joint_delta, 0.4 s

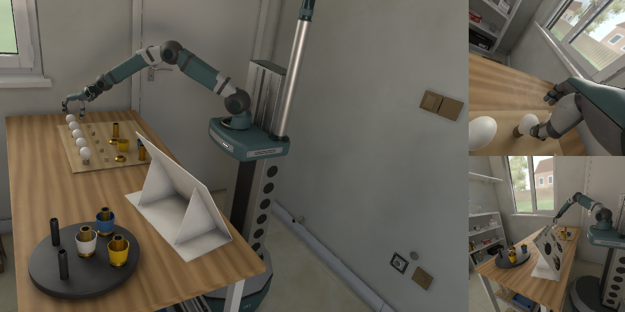R joints 41 56 71 4 0, 647 -486 128, 16 -13 -98, 74 -64 20, 58, tips 15 10 125, 21 83 126, 4 83 125. Torso joints 614. Base. Camera 869 1206 796, -51 -74 -44, -85 50 14

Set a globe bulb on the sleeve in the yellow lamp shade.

R504506494496500501t500500500i500500500m500500500 B500500500
